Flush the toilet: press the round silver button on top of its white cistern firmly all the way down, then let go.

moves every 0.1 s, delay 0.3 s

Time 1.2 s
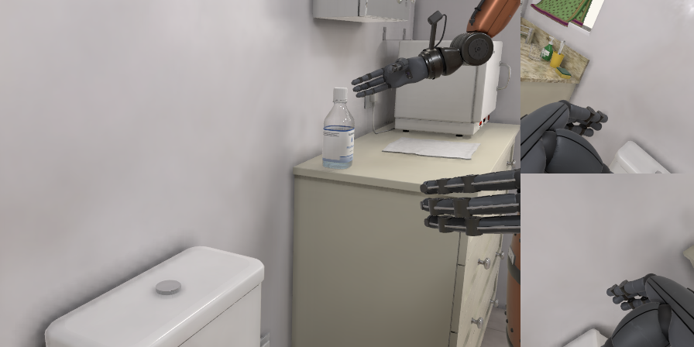C515 R558521517423515438446536576081t513490603i518589604m503590605r489590602e651445521 L545533357455524586588498547081t513510603i518411604m503411605r489410602e594452345

hold
Lt506497501i500497499m500499500
Lt531478501i501492497m500492499r500497499
Lt549452489i503479488m500481496r499489496
Lt544430472i504473481m500470487r497477487
Lt511424460i504477481m500471483r496474483
Lt490444468i502486486m500484489
Lt483470482i501497497m500492493r499492493
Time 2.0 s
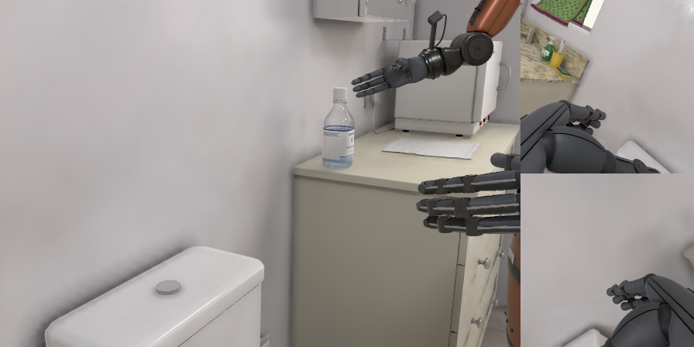C515 R558521517423515438446536576081t513490603i518589604m503590605r489590602e651445521 L545533357455524586588498547078t541493604i519403601m503402604r489406601e594452345

Li499501501r499497497
Lt494504505i494520516m500515510r500508507
Lt492517510i492549523m500561514r502541517
Lt485529510i494568517m501585487r505576500
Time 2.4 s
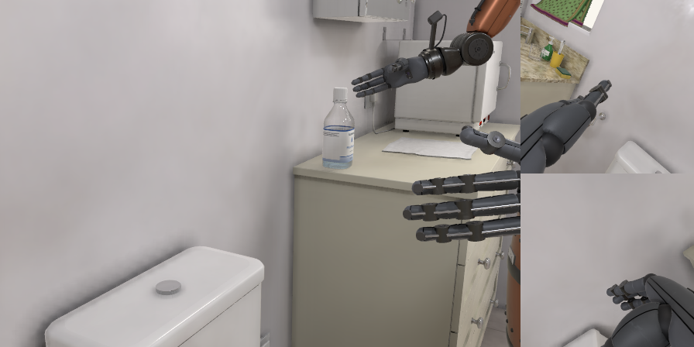C515 R558521517423515438446536576081t513490603i518589604m503590605r489590602e651445521 L545533357455524586588498547027t554418565i522382585m503376590r486381585e594452345

Lt475537501i497555507m502570463r506574468
Lt476533496m502533460r504546455
Lt484520495i501515497m501507479
Lt491510496i501507498
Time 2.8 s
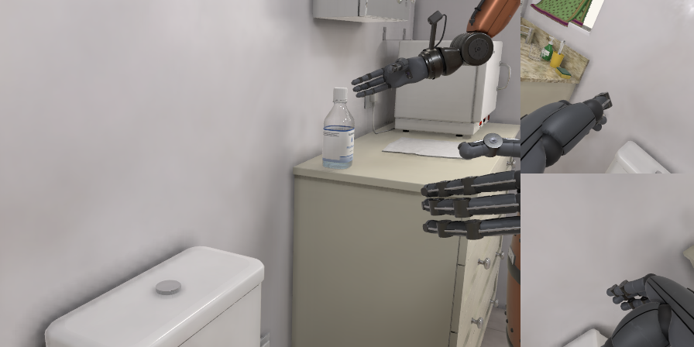C515 R558521517423515438446536576081t513490603i518589604m503590605r489590602e651445521 L545533357455524586588498547000t543430574i514424607m503431603r488421601e594452345

Lt497503498m500500498
L496501505498501501500i500503499r500500499
L489502512495502502500t499501499i499500500
L482504520492502504500i500499500
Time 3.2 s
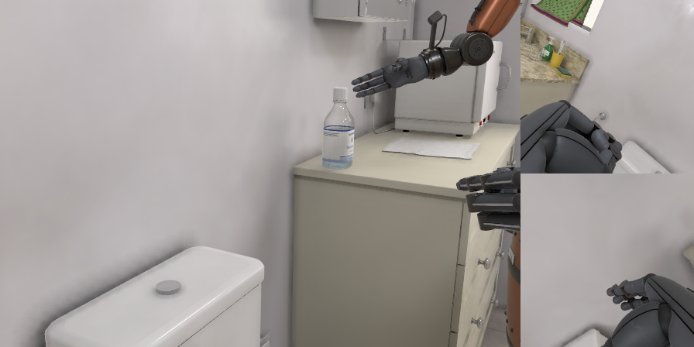C515 R558521517423515438446536576081t513490603i518589604m503590605r489590602e651445521 L545533357455524586588498547000t520461570i514457606m505464563r492467557e594452345

L476507527490503505500i500499500
L471508532487504506500t499500499i500501500
L467509536485505506500
L466511538485505507500
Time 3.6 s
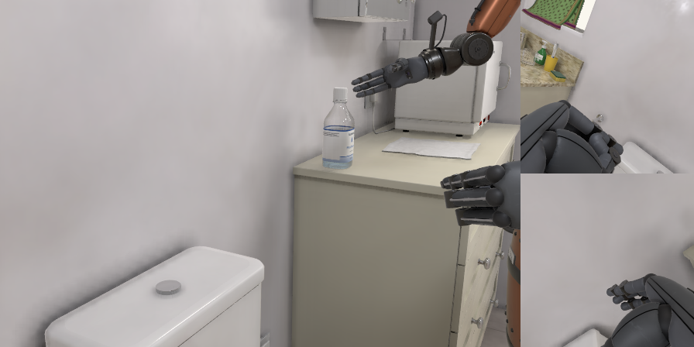C515 R558521517423515438446536576081t513490603i518589604m503590605r489590602e651445521 L540534362456528585589505545000t519463569i514459605m505463562r492467556e592452346

L466511538485505507500
L466512537484505507500
L466512538484505507500
L466512538485505507500e475515508
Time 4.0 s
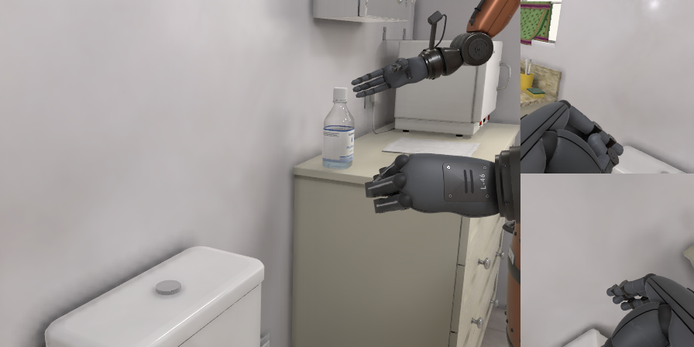C515 R558521517423515438446536576081t513490603i518589604m503590605r489590602e651445521 L527539378458541581591522536000t518463568i514460605m505463562r492467556e584455348

L466513538484505507500e475517509
L466515537484505507500
L466515537484505507500
L466516537484505508500
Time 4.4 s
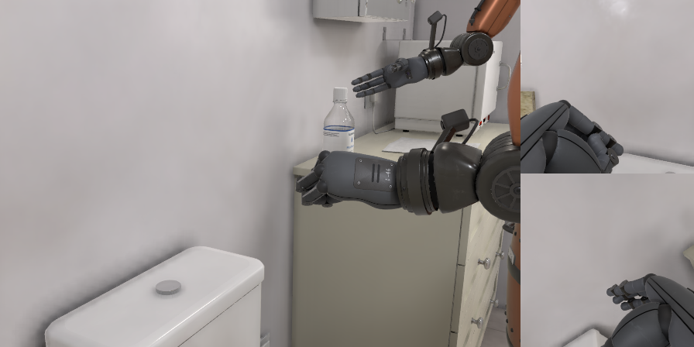C515 R558521517423515438446536576081t513490603i518589604m503590605r489590602e651445521 L511545394459554574590539521000t518463568i515460604m505463562r492467556e573461352

L467518537485505508500
L467520536485505507500e471518534
L468521535484505507500e471514546
L468522534484504507500e473514553
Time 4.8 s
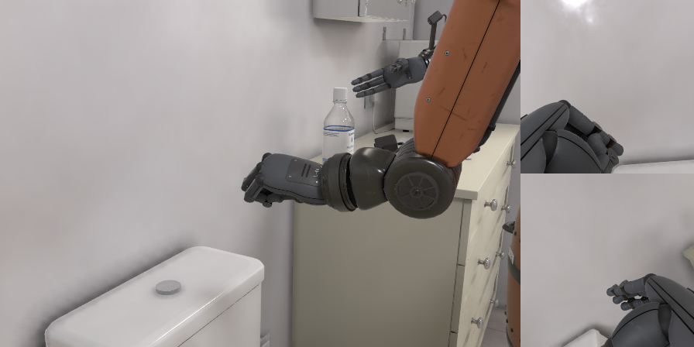C515 R558521517423515438446536576081t513490603i518589604m503590605r489590602e651445521 L496552411458565563585552503000t518463568i515460604m505463562r492467556e561469359

L468524534485504507500e476518556
L470528532485505507500e480524558
L471531529484505508500e485528559
L474532525485504507500e490530554
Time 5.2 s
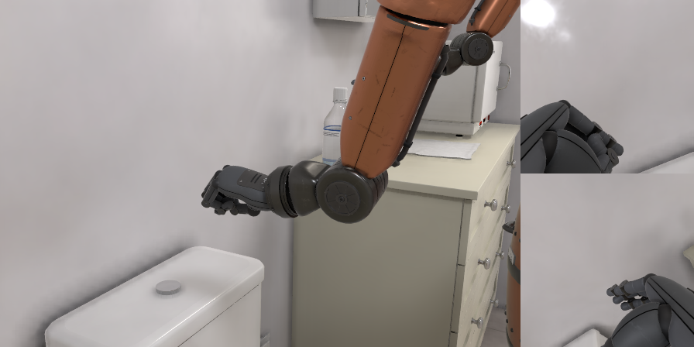C515 R558521517423515438446536576081t513490603i518589604m503590605r489590602e651445521 L482562426454574550579560484000t518463568i515460604m505463562r492467556e549476377

L479532520487503506500e494533547
L485530514489503505500e497532536
L490527508491503504500e500528528
L493521504493502503500e500524519
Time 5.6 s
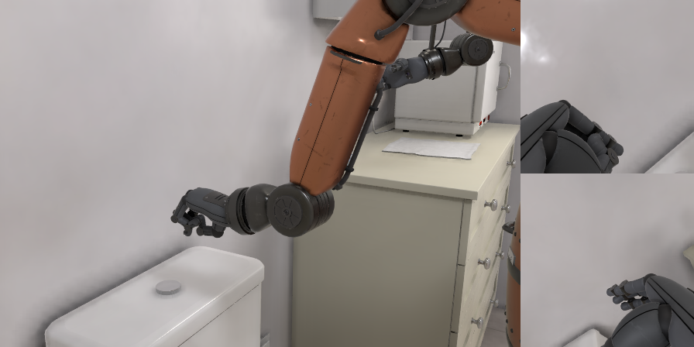C515 R558521517423515438446536576081t513490603i518589604m503590605r489590602e651445521 L469575440449578537570562464000t518463568i515460604m505463562r492467556e542488402

L496516502495501503500
L499510500497500502500
L500504499
hold
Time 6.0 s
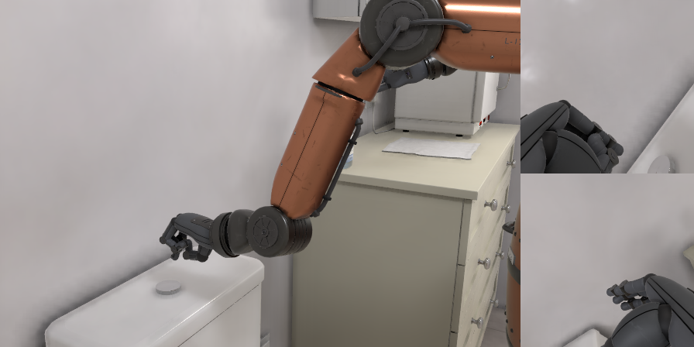C515 R558521517423515438446536576081t513490603i518589604m503590605r489590602e651445521 L464586445445579529563561453000t518463568i515460604m505463562r492467556e542500415

hold
L497506502499500498500
L493513503499500497500
L493516503498500496500
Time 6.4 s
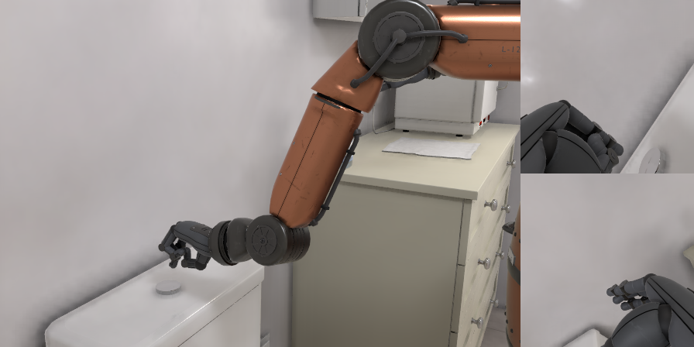C515 R558521517423515438446536576081t513490603i518589604m503590605r489590602e651445521 L463589445444578526562561451000t518463568i515460604m505463562r492467556e542503416

L495516503498500496500
L497514502499500497500
L499513501499500498500
L500512500499500498500
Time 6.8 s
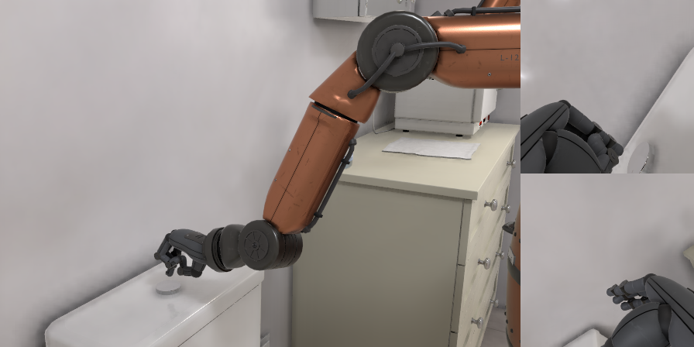C515 R558521517423515438446536576081t513490603i518589604m503590605r489590602e651445521 L461594446447581525565557450000t518463568i515460604m505463562r492467556e542507416

L500513500499500498500
L500514500499500498500
L501516499i500499500
L501517499
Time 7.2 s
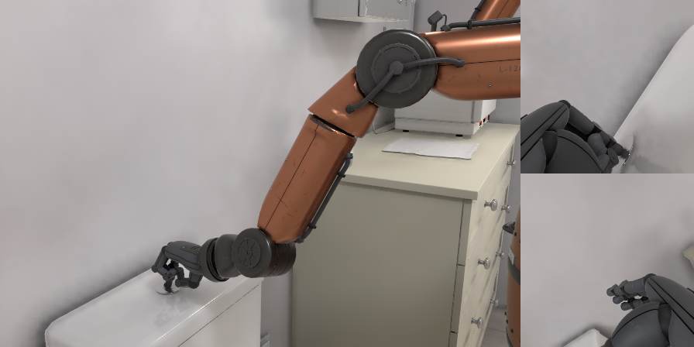C515 R558521517423515438446536576081t513490603i518589604m503590605r489590602e651445521 L461599447450583524567554449000t518463568i514460605m505463562r492467556e542512416

hold
hold
Li500502500
L500514500
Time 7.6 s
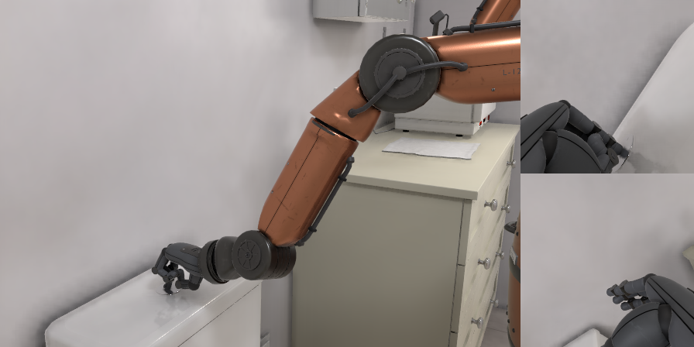C515 R559521517423515438446536576081t513490603i518589604m503590605r489590602e651445521 L461599446450583524566555449000t518463568i514459605m505463562r492467556e542514416

L501503500
L502488500499500499500
L506467499500500502500
L514453496501500503500e505452510
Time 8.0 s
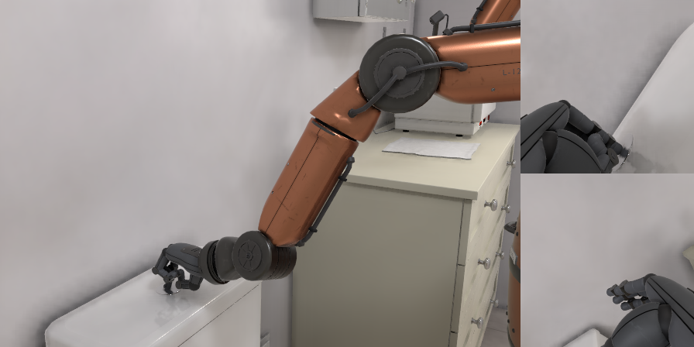C515 R558521517423515438446536576081t513490603i518589604m503590605r489590602e651445521 L461599446450583524566555449000t518463568i514458605m505463562r492467556e542514416

L523450493502500503500e510450517
L529456491502500503500e513454516
L531467491501500503500e513463512
L531476490501500503500e512474512
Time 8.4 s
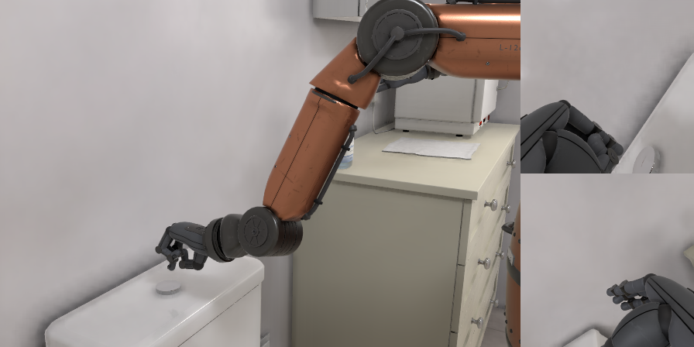C515 R557521517423515438446536576081t513490603i518589604m503590605r489590602e651445521 L464588446449583524566556449000t518463568i514460604m505463562r492467556e543500418

L528485491501500502500e509483509
L521491494501500501500
L510496497
L503499499
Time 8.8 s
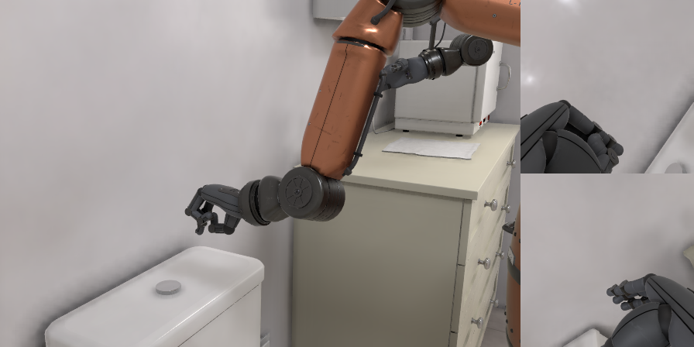C515 R558521517423515438446536576081t513490603i518589604m503590605r489590602e651445521 L477573442445580526563560450000t518463568i514460604m505463562r492467556e548483424

hold
hold
hold
hold
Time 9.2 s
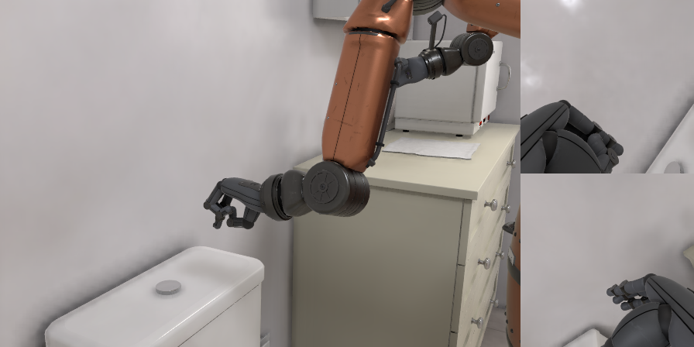C515 R558521517423515438446536576081t513490603i518589604m503590605r489590602e651445521 L482570440445579527563561451000t518463568i514460604m505463562r492467556e550480425

hold
hold
hold
hold
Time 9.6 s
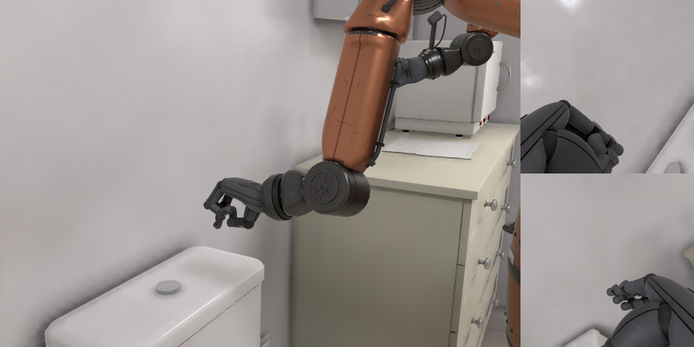C515 R558521517423515438446536576081t513490603i518589604m503590605r489590602e651445521 L482570440445579527563561451000t518463568i514460604m505463562r492467556e550480425

hold
hold
hold
hold
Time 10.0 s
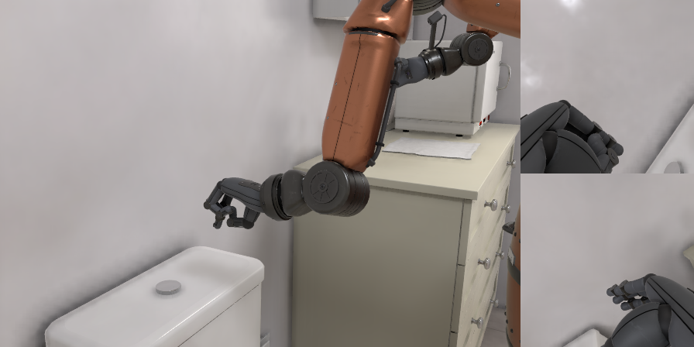C515 R558521517423515438446536576081t513490603i518589604m503590605r489590602e651445521 L482570440445579527563561451000t518463568i514460604m505463562r492467556e550480425

hold
hold
hold
hold
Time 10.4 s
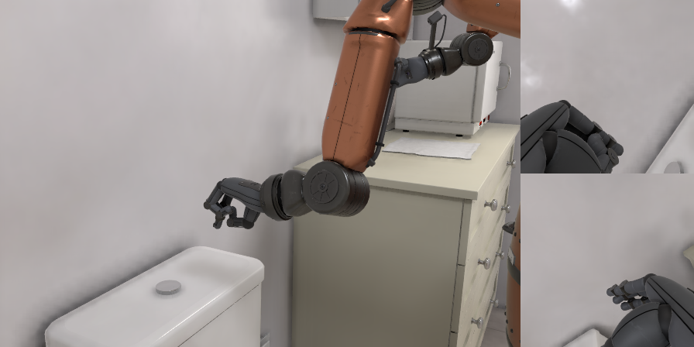C515 R558521517423515438446536576081t513490603i518589604m503590605r489590602e651445521 L482570440445579527563561451000t518463568i514460604m505463562r492467556e550480425

hold
hold
hold
hold
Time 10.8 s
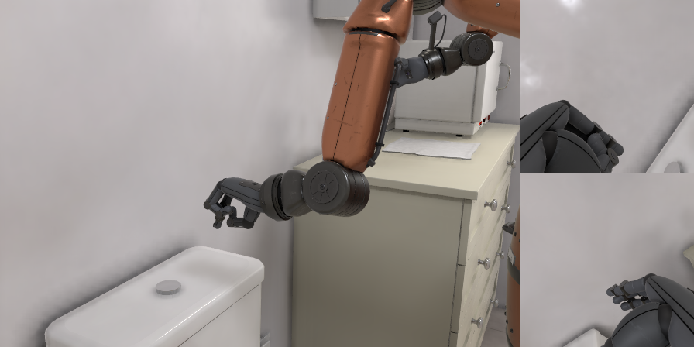C515 R558521517423515438446536576081t513490603i518589604m503590605r489590602e651445521 L482570440445579527563561451000t518463568i514460604m505463562r492467556e550480425

done
